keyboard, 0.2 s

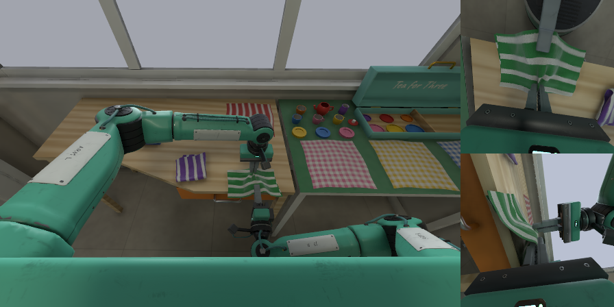R 95 603 306, -1 -1 100, -1 -100 -1, 3. L 89 603 393, 0 100 -4, -100 0 0, 4. Base. Head 0 52. Camera 1395, 0 79 61, 100 0 0

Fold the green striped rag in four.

R> r15 k1 L> r15 x4
